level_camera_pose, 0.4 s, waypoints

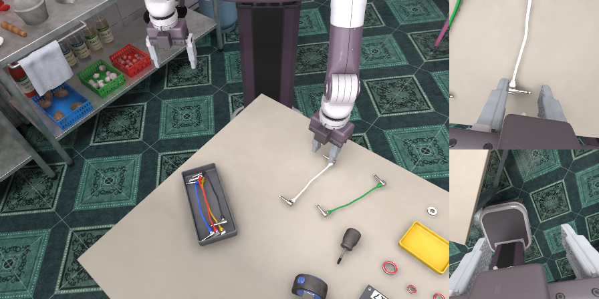R -196 612 790, 0 100 0, -99 0 15, 94. L 196 766 560, -3 100 -3, -70 0 71, 41. Camera 832, -7 79 61, 100 9 0
R451653447500600500401500515094 L549691390497600497430500571041

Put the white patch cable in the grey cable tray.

L555692391500600500436500577041
